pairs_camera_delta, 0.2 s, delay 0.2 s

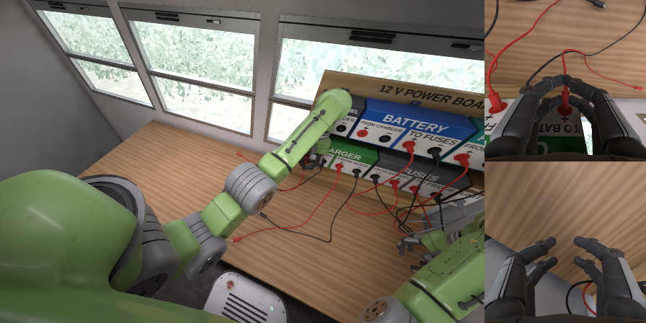R 534 301 519, 0 65 76, -29 -73 62, 26, tips 19 -21 147, 18 21 147, -18 21 147, -18 -21 146. L 243 6 638, 2 62 79, -92 -30 26, 0, tips 19 1 146, 18 -7 147, -18 -10 145, -18 12 145. Base. Camera 705, 0 -65 -76

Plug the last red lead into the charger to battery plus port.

R: position x=+0 y=+0 z=+0 grip=+1 index index_x=+0 index_y=+0 index_z=+0 middle middle_x=+0 middle_y=+0 middle_z=+0 ring ring_x=+0 ring_y=+0 ring_z=+0 | L: position x=+1 y=-4 z=-2 rotation rx=+0.1 ry=+0.1 rz=+0.0 thumb thumb_x=+0 thumb_y=-39 thumb_z=-34 index index_x=+0 index_y=+53 index_z=-55 middle middle_x=+0 middle_y=+50 middle_z=-45 ring ring_x=+0 ring_y=-50 ring_z=-44 | base forward=+0 left=+0 turn_left=+0.0
